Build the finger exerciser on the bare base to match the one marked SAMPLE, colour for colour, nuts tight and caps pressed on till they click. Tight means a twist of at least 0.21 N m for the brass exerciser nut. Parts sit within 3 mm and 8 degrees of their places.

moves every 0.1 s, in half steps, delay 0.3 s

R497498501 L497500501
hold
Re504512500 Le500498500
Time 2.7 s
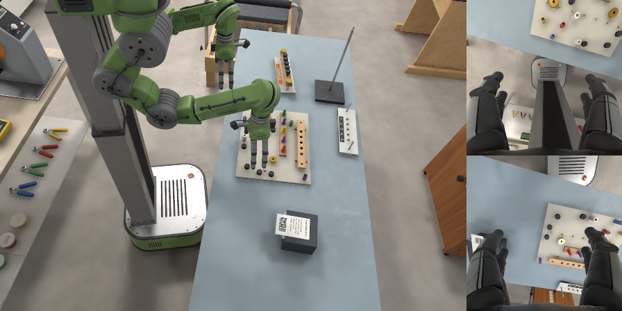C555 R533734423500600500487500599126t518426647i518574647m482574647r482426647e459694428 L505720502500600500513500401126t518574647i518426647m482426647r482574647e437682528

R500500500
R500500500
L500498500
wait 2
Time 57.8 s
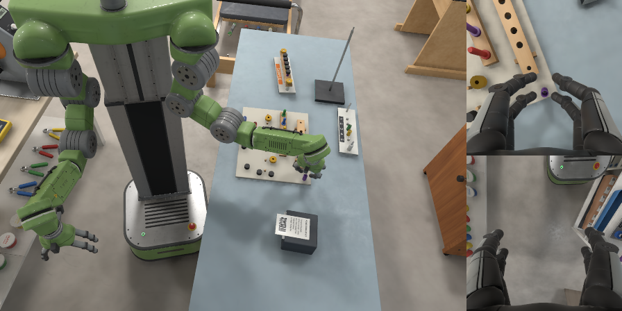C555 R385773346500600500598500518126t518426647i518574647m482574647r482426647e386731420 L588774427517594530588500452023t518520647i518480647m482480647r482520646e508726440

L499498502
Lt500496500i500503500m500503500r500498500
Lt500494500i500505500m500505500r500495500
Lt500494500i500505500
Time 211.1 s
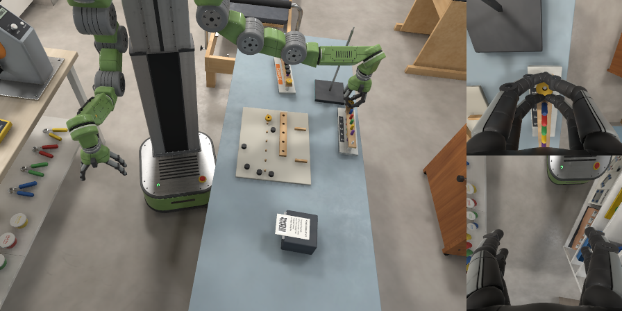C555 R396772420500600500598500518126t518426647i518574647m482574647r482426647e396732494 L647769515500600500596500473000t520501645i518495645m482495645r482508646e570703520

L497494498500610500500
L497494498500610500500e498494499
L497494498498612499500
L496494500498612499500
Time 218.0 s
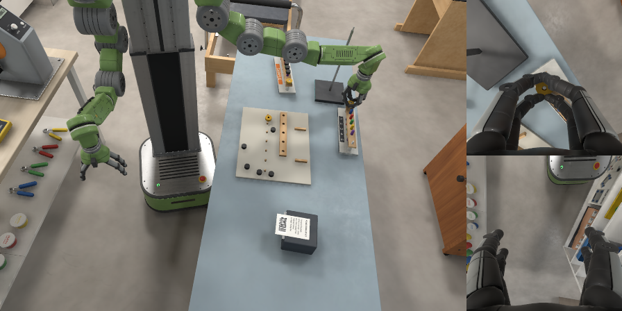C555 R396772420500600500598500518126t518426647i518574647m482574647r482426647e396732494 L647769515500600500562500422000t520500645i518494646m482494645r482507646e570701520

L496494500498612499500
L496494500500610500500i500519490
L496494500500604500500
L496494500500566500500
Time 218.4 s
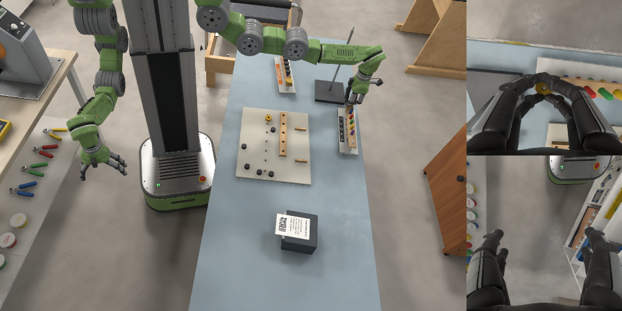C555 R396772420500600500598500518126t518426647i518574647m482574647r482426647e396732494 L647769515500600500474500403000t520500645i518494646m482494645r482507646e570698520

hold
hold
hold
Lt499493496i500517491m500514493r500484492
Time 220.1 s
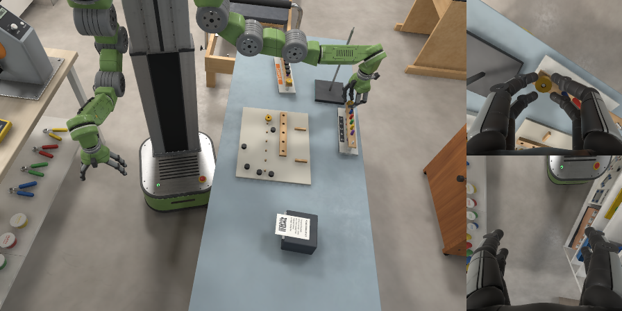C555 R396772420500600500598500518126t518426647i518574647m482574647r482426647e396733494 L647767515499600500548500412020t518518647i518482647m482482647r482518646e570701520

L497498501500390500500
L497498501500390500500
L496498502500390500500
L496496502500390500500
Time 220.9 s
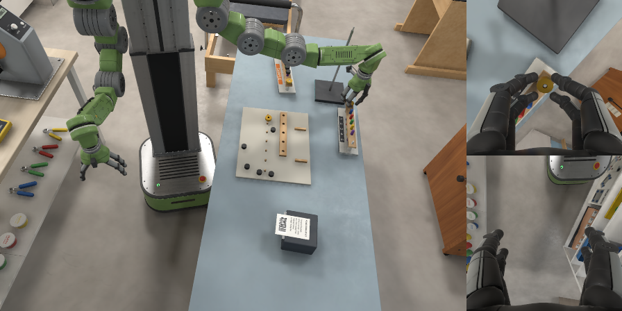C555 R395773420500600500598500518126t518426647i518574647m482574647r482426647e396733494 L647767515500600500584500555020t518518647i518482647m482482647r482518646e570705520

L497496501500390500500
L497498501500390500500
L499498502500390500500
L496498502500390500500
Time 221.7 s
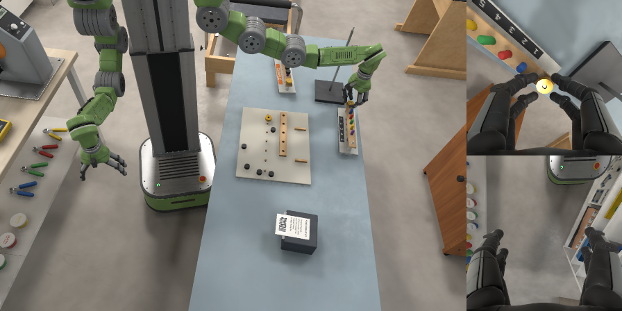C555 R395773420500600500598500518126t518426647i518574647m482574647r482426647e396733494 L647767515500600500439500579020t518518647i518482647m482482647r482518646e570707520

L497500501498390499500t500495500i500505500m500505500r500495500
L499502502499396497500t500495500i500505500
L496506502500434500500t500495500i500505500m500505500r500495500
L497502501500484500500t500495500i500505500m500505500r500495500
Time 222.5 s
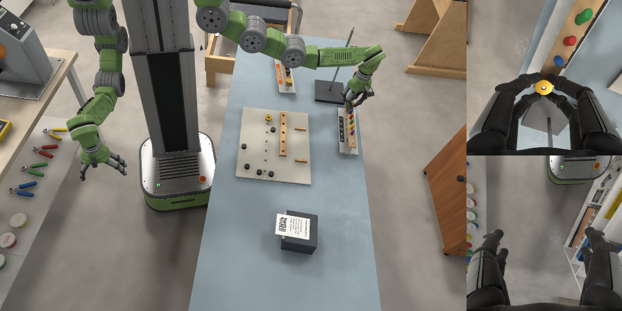C555 R395772420500600500598500518126t518426647i518574647m482574647r482426647e396733494 L647768515500600500403500476005t518510647i518489647m482488647r482512647e570707520

L497498501500614500500t500493496i500512494m500513496r500486495
L497498501500612500500t500487493i500519489m500520491r500478490
L496498500500612500500t500486493i500520489m500520490r500479490
L495496502500612500500
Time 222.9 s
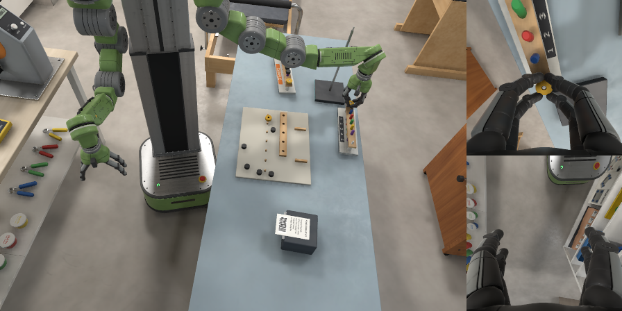C555 R395772420500600500598500518126t518426647i518574647m482574647r482426647e396733494 L647768515500600500421500561000t519507647i518493647m482492646r482509646e570707520

L495496502500612500500t499490495r500481491
L495496502500612500500
L496496500500612500500
L497496501499612502500
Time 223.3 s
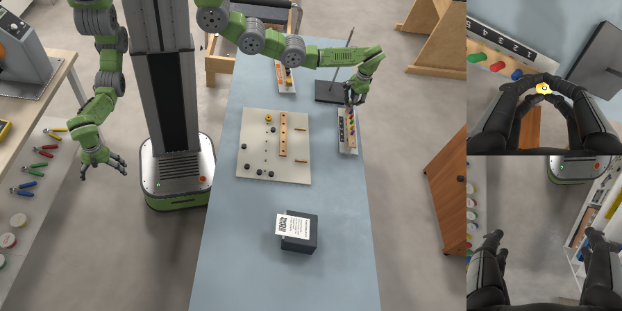C555 R396772420500600500598500518126t518426647i518574647m482574647r482426647e396733494 L647769515500600500492500600000t520502645i518495645m482495645r482507646e570707520

L497496501499612502500
L497494501500612500500
L497494501501612498500
L497496501500604500500
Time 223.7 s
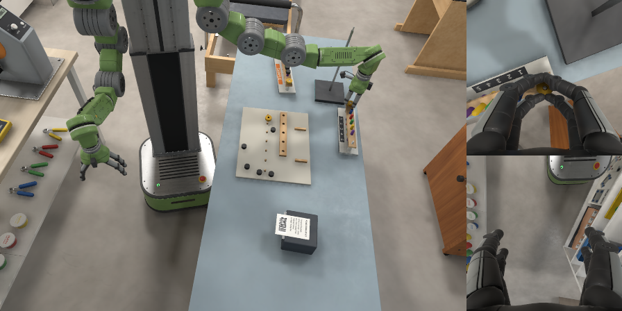C555 R395772420500600500598500518126t518426647i518574647m482574647r482426647e396733494 L647769515500600499561501579000t520502645i518495645m482495645r482508646e570706520

L497494501500566500500
L498494499500524500500
hold
hold
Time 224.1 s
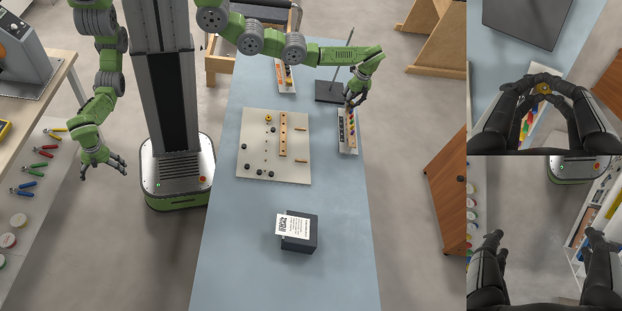C555 R395772420500600500598500518126t518426647i518574647m482574647r482426647e396733494 L647769515499600500599501512000t520502645i518495645m482495645r482508646e570704520

Re500498500 L497494501501526498500e500506500
L497494501501552498500
L498494499500562500500
L498494499500562500500
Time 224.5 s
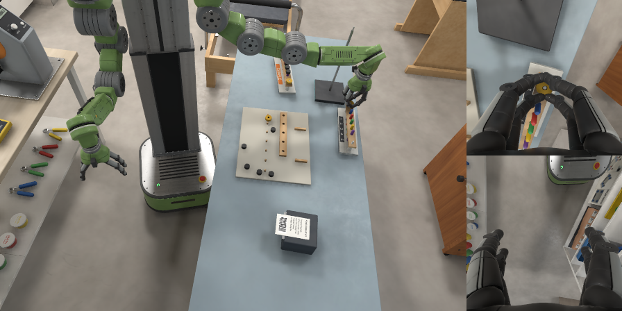C555 R396773420500600500598500518126t518426647i518574647m482574647r482426647e396732494 L647769515500600500600500502000t520502645i518495645m482495645r482507646e570704520

L497494498500562500500
L497494498500562500500
L497494498500556500500
L497494498498548499500
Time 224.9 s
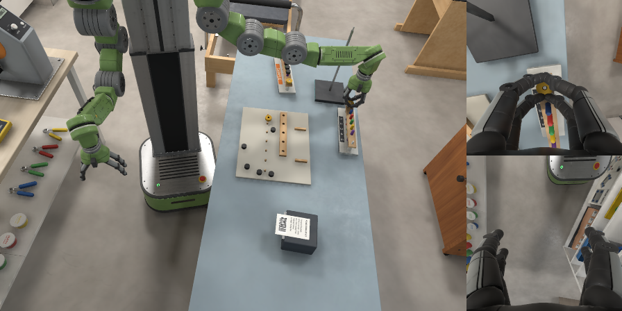C555 R396772420500600500598500518126t518426647i518574647m482574647r482426647e396732494 L647769515499600500593501463000t520502645i518495646m482495645r482507646e570703520

L497494498498544499500
L497494498501544498500
L497494498501544498500
L497494498500546500500
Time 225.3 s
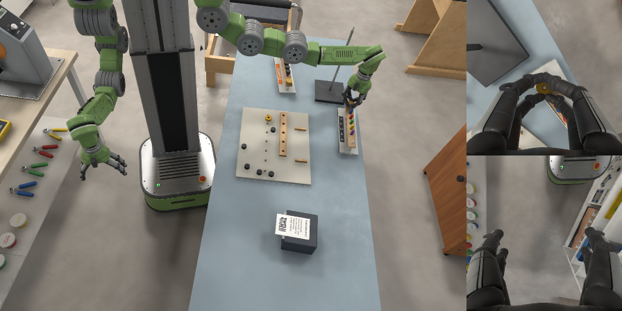C555 R396772420500600500598500518126t518426647i518574647m482574647r482426647e396732494 L647769515499600500571500430000t520501644i518495646m482495645r482507646e570702520

L497494498500546500500
L497494498500544500500
L497494498498544499500
L497494498498546499500
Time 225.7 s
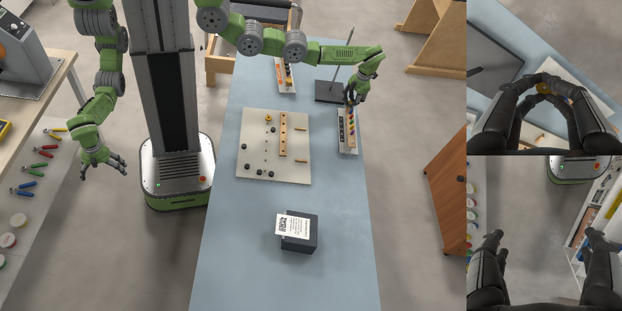C555 R396772420500600500598500518126t518426647i518574647m482574647r482426647e396732494 L647769515499600500541501409000t520501644i518494646m482496645r482508646e570701520

L497494498500546500500
L497494498500546500500
L497494498498546499500
L497494498498544499500
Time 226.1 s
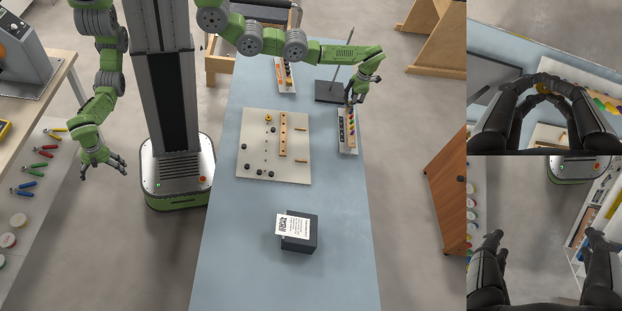C555 R395772420500600500598500518126t518426647i518574647m482574647r482426647e396732494 L647769515499600500509500400000t520499643i518492647m482497645r482508646e570700520

L498496499500534500500
L498496496500522500500i500525488r500479489
L498496496500518500500
L498496496500516500500
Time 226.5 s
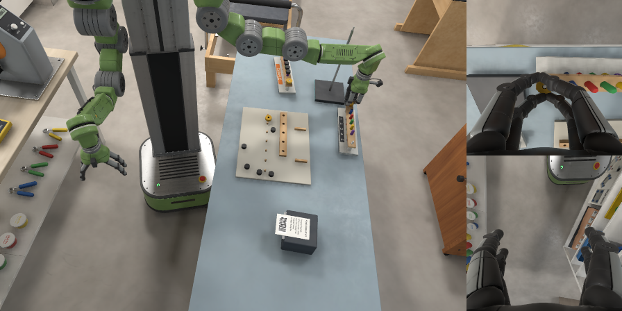C555 R395772420500600500598500518126t518426647i518574647m482574647r482426647e396732494 L647768515500600500479500402000t520497642i518489648m482499644r482509647e570699520

L499496497498516499500m500513493
L498496499498516499500r500478489
L498496496500516500500
L498496496500516500500
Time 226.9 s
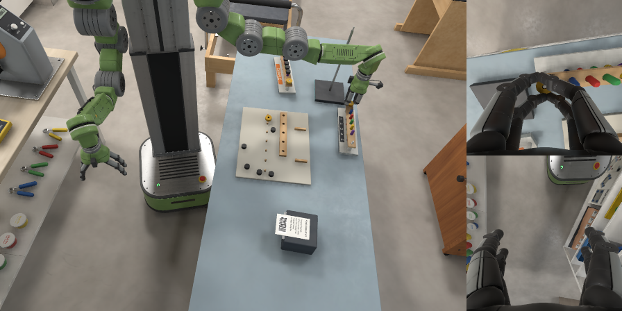C555 R395772420500600500598500518126t518426647i518574647m482574647r482426647e396732494 L647769515500600500468500405000t521496641i518488648m482500644r482509647e570698520

L498496496500518500500
L498496496500518500500
L498496496498516499500
L498494496498518499500
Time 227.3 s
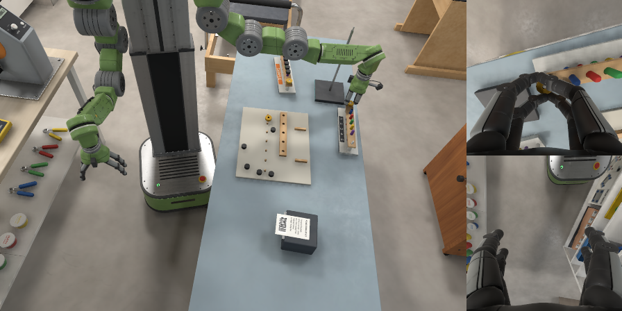C555 R396772420500600500598500518126t518426647i518574647m482574647r482426647e396732494 L647769515500600501458500409000t521495641i518488648m482502643r482511648e570698520

L498494496500528500500
L496494495500538500500
L495496493500528500500
hold
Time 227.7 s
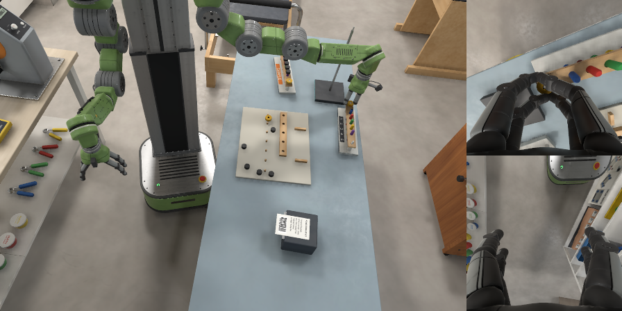C555 R396772420500600500598500518126t518426647i518574647m482574647r482426647e396732494 L647769516500600500448500415000t521495641i518488648m482503642r482511648e570698520

Lt499495498
hold
L497502498i500523488
Lt499501500i500516492m500505497r500487493
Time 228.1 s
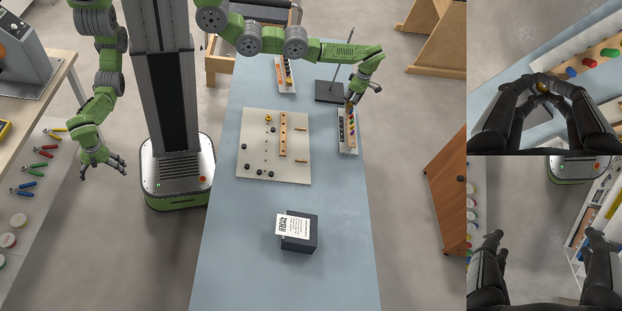C555 R395773420500600500598500518126t518426647i518574647m482574647r482426647e396732494 L647768515501600501435501424000t520497642i518491648m482501643r482508647e570697520

L497500498t499512503i500502497m500492502r500499498
Lt499519505i500493499m500483504r500509500
L497498498499492502500t499520504i500491499m500481504r500509500
L497494501500460500500t499517503i500491499m500479504r500510501
L499496502500424500500t499508501i500494500m500482504
L498496503498406499500t500501500i500498500m500493501r500502500
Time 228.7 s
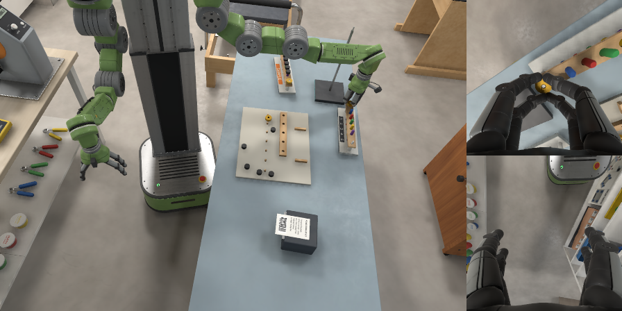C555 R395773420500600500598500518126t518426647i518574647m482574647r482426647e396732494 L647767514500600501437500423011t519513646i518486646m482493644r482513646e570696520

L498496503498404499500t500498500m500501500
L496496502500404500500i500501500m500504499
L497496501500404500500t500498500
L496498500500404500500t500499500m500502500
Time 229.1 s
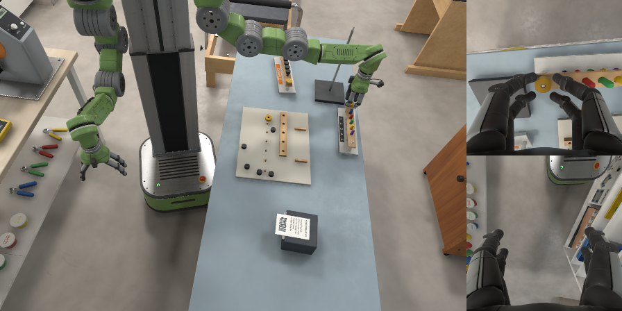C555 R396772420500600500598500518126t518426647i518574647m482574647r482426647e396732494 L647767515500600500495500400022t518519647i518481646m482478647r482518646e570699520

L496500502500404500500t500498500i500502500m500502500r500498500
L497500501500404500500t500495500i500504500m500505500r500495500
L497502501500410500500
L497504501500444500500t500495500i500504500m500505500r500495500
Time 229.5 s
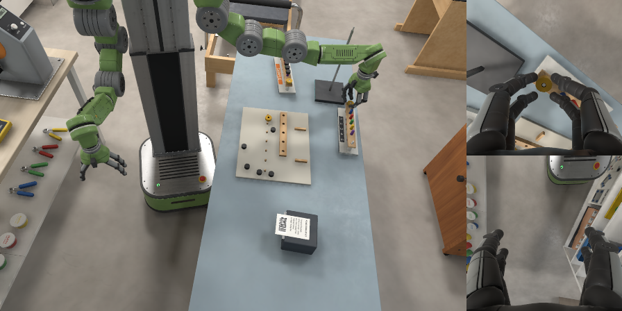C555 R395773420500600500598500518126t518426647i518574647m482574647r482426647e396732494 L647767515500600500555500416020t518517646i518482646m482482647r482518646e570701520

L496504502500484500500t501500500i500504500m500505500r500495500
L496502502500526500500t500501500i500504500m500505500r500495500
L497500501500550500500i500504500m500505500r500495500
L497498501500538500500i500504500m500505500r500495500
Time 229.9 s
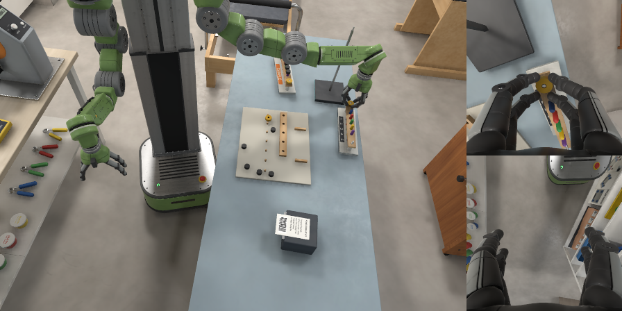C555 R395772420500600500598500518126t518426647i518574647m482574647r482426647e396732494 L647768515500600500589500454010t519513647i518486646m482487647r482512646e570703520

Li500499500m500505500r500495500
Lt500497499i500503499m500503499r500497499
Lt500492497i500511496m500510495r500490495
Lt500488495i500518492m500516491r500483491
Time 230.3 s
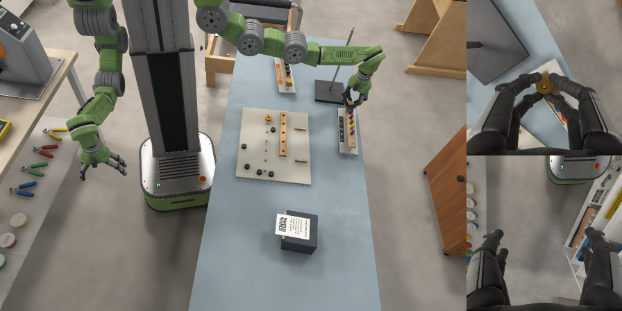C555 R395773420500600500598500518126t518426647i518574647m482574647r482426647e396732494 L647768515499600500575501434010t518514647i518488647m482491647r482508647e570702520

Lt500491497i500514494m500512494r500486493
L497496501500510500500t500492497
L497496501500530500500i500513494m500511494r500486493
L497496501498542499500t500491496i500516493m500513493r500484492
L496496502499546497500t499491496i500519491m500515492r500482491
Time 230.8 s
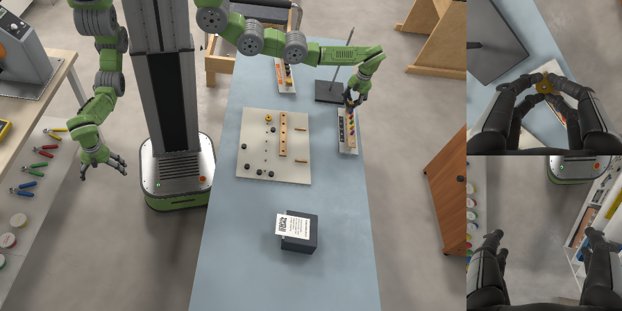C555 R396772420500600500598500518126t518426647i518574647m482574647r482426647e396732494 L647769515499600500575501434005t519511646i518490646m482495645r482507646e570703520

L497496501501548498500t499491496i500520490m500515492r500482490
L497496501500548500500t499491496i500522490m500516492r500480490
L497496501500546500500t499491496i500520491
L497494501500546500500
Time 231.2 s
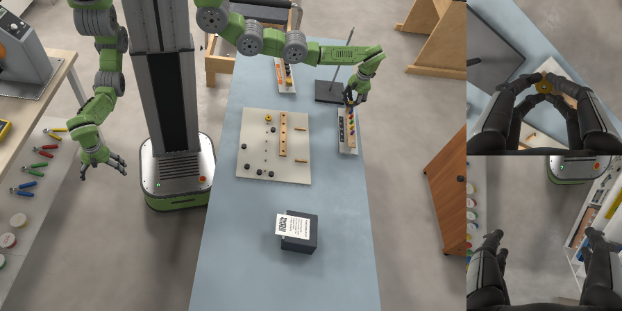C555 R395772420500600500598500518126t518426647i518574647m482574647r482426647e396732494 L647769515500600500555500417004t519509645i518489646m482496645r482507646e570702520

L498494499500548500500
L498494499498548499500t498492496i500518491m500514493r500481490
L498494499498546499500
L497494498500546500500
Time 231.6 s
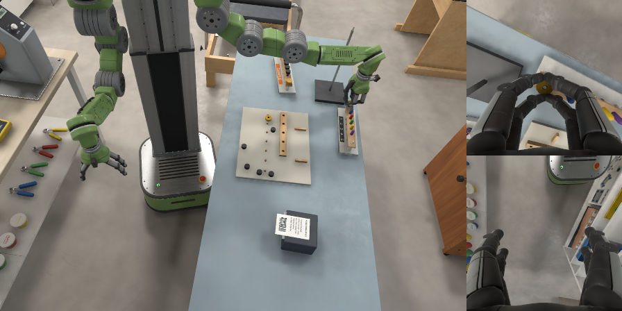C555 R396772420500600500598500518126t518426647i518574647m482574647r482426647e396732494 L647769515500600501523501403000t520505644i518493645m482499644r482505646e570701520

L497496498500548500500
L497498498498548499500
L497498498498540499500t499500500i500522489r500474487
L496498500500528500500m500511494
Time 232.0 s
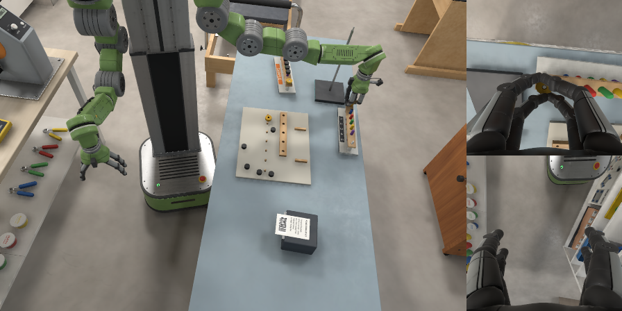C555 R395772420500600500598500518126t518426647i518574647m482574647r482426647e396732494 L647768515500600500489500401000t519498641i518491647m482501643r482509648e570699520

L497498501500520500500
L497498501500518500500
L498498499500516500500
L498498499500516500500
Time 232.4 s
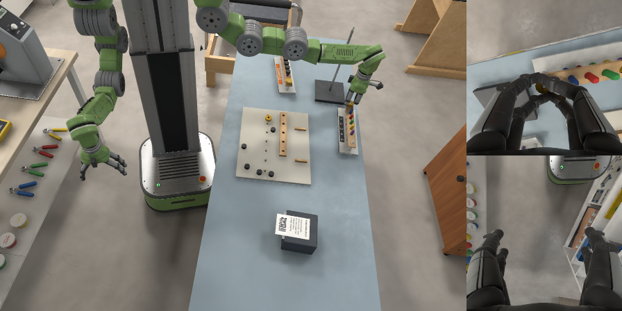C555 R395773420500600500598500518126t518426647i518574647m482574647r482426647e396732494 L647768515500600500460500408000t520496639i518489647m482503643r482511649e570698520

L498498499500518500500
L497498501500518500500
L497498501500516500500
L497498501500494500500
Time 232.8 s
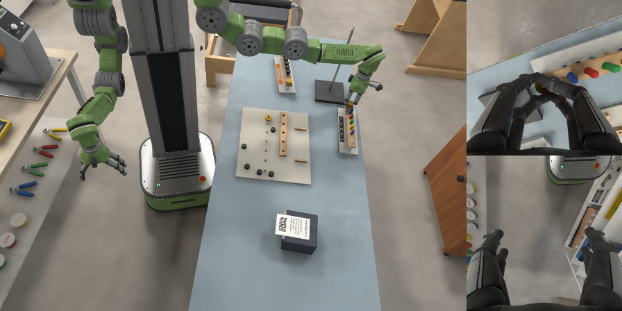C555 R395773420500600500598500518126t518426647i518574647m482574647r482426647e396732494 L647768515500600500452500412000t520496639i518489647m482504642r482512649e570698520

hold
hold
hold
hold
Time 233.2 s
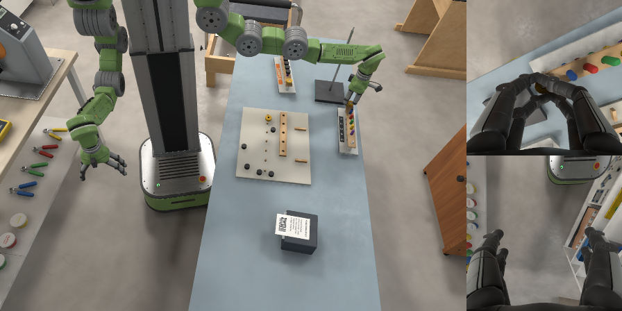C555 R395773420500600500598500518126t518426647i518574647m482574647r482426647e396732494 L647768515500600500449500414000t520496639i518489647m482504643r482512649e570698520

Lt499503503i500521490m500507495r500474487
Lt499510505i500511495m500496500r500486493
Lt499519507i500498498m500483503r500500496
Lt499522508i500494499m500479504r500505498
L499498502t499526509m500475505
Lt499530511m500472507
Lt498534512m500468508
Lt498519506m500475506
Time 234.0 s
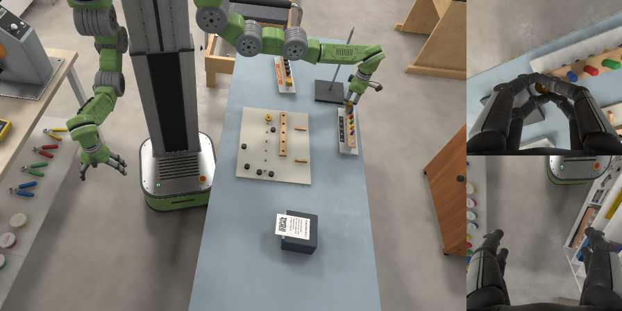C555 R395772420500600500598500518126t518426647i518574647m482574647r482426647e396732494 L647769515500600500449500414000t520496637i518485646m482503640r482515647e570698520

L497500501500476500500t499498500m500498501
L497496501500430500500t500490498m500508499
L496494502500396500500
L496496502500388500500m500506499
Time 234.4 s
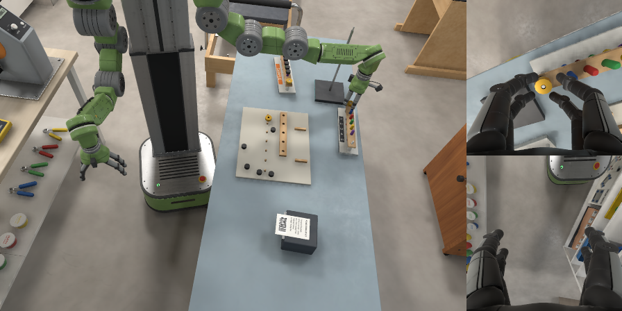C555 R395773420500600500598500518126t518426647i518574647m482574647r482426647e396732494 L647768515500600500449500414030t518528649i518483646m482474648r482517647e570698520

L497498501500388500500t500498499
L497498501500386500500
L497498501500386500500
L496500502500386500500
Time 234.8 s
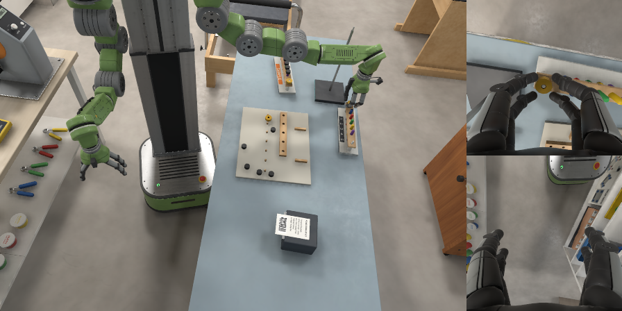C555 R395773420500600500598500518126t518426647i518574647m482574647r482426647e396732494 L647768515500600500522500402020t518519647i518483646m482481647r482517647e570701520

L497500501500412500500
L497502501500456500500
L497502501t500496500i500505500m500506499r500494499
hold
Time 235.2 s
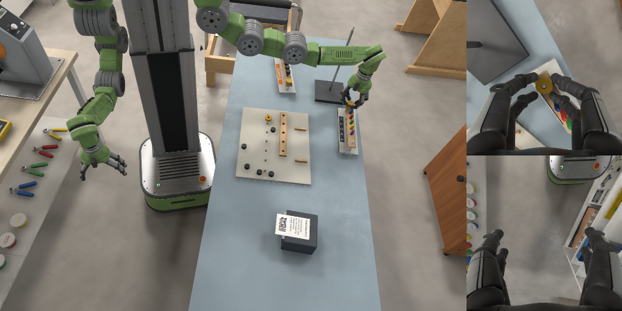C555 R396773420500600500598500518126t518426647i518574647m482574647r482426647e396732494 L647768515500600500582500443019t518518646i518483646m482482647r482517647e570703520

Lt500496500m500505500r500494500
Lt500496500i500505500m500504500r500495500
Lt500496500i500500499m500504500r500496500
Lt500501500i500499500m500505500r500495500
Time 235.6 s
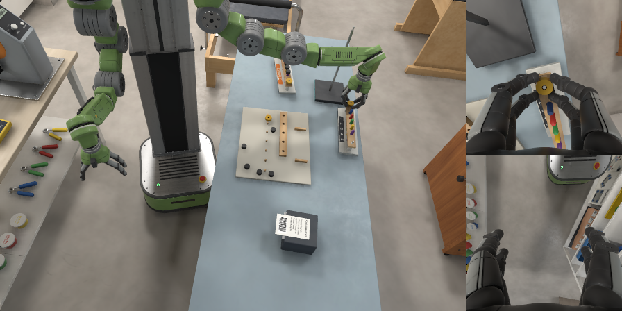C555 R395773420500600500598500518126t518426647i518574647m482574647r482426647e396732494 L647769515500600500592500460013t518514646i518486647m482486646r482512646e570704520

Lt500501500i500499500m500505500r500495500
Lm500505500r500495500
Lt500499500i500501500m500503500r500499500
Lt500490496i500514494m500512494r500488493
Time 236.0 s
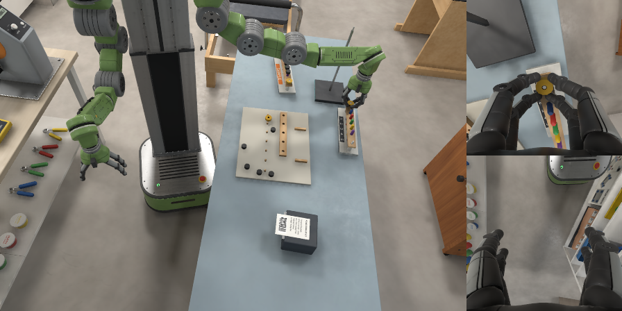C555 R395773420500600500598500518126t518426647i518574647m482574647r482426647e396732494 L647769515500600500592500460011t518513647i518486647m482490646r482509647e570704520

Lt500484493i500523489m500521488r500478487
Lt500482491i500526487m500525485r500475485
L497496501500508500500r500475486
L497494501500520500500t500483491i500522488m500527483r500472483
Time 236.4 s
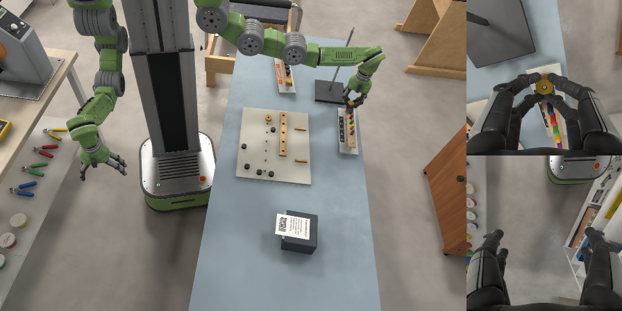C555 R395773420500600500598500518126t518426647i518574647m482574647r482426647e396732494 L647769515500600500592500460007t518511646i518488646m482493646r482505646e570704520

L497494501501520498500t500482490i500525485m500528482r500473482
L497494501499512497500t499481490i500526484m500529481r500472481
Li500527483m500529480r500471480
Lt499481489i500529482m500531479r500469479
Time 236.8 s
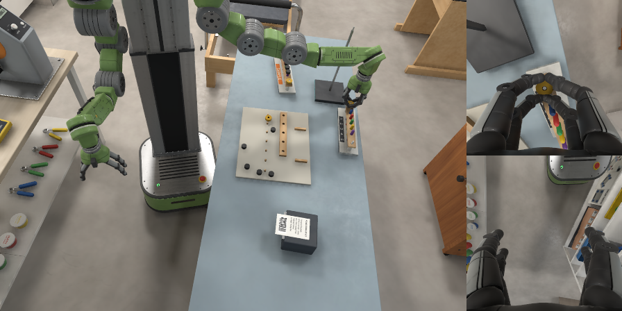C555 R396772420500600500598500518126t518426647i518574647m482574647r482426647e396732494 L647769515499600500588501452000t519506644i518493644m482496645r482502645e570704520

Lt499483490i500526484m500528481r500471481
Lt499486492i500522488m500524485r500476485
L497494501500502500500t499487493i500520489m500523486r500477486
L497494501500512500500t499485492i500524487m500526484r500474483
L497494501500524500500t499484491i500525485m500527482r500472482
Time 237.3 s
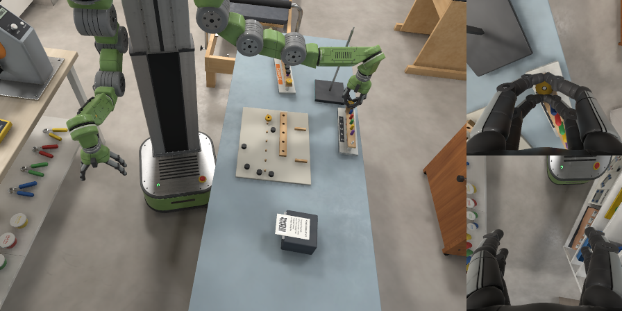C555 R396772420500600500598500518126t518426647i518574647m482574647r482426647e396732494 L647769515500600500586500449000t520505644i518494644m482497645r482502645e570704520

L497494501500530500500t499486492i500523487m500524485r500475484
L497494501500532500500r500474484
L497494501501532498500t498486492i500526485m500526483r500470480
L497494501501532498500t498484490i500529482m500529480r500466476
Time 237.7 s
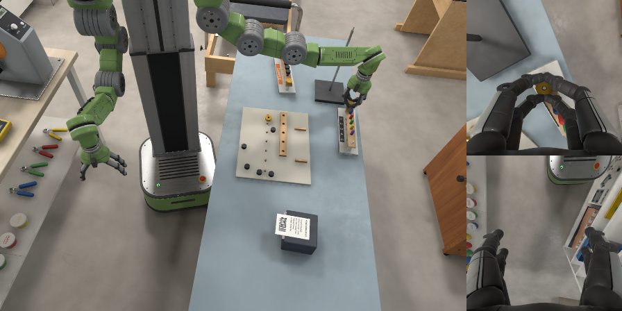C555 R396772420500600500598500518126t518426647i518574647m482574647r482426647e396732494 L647769515500600500578500437000t520503643i518493644m482498645r482504646e570703520

L497494501501532498500t498484490i500531481m500529479r500463475
L497494501500532500500t498486491i500531480
L497496501500532500500t498488492r500462474
L497498501500532500500t498488493i500534478m500528480r500460473
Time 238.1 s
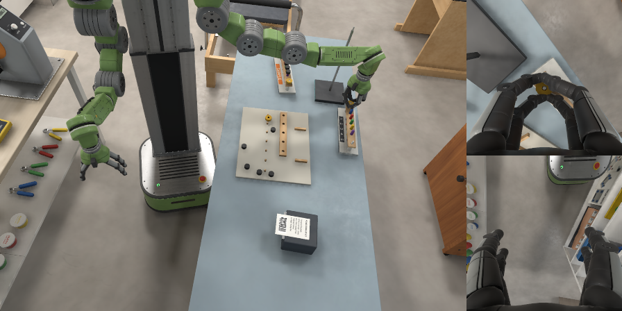C555 R396772420500600500598500518126t518426647i518574647m482574647r482426647e396732494 L647769515500600500562500421000t520498641i518492645m482500644r482507647e570703520

L497500501500526500500r500459472
L497500501500516500500
L497500501500512500500i500537476r500457471
L497502501500512500500
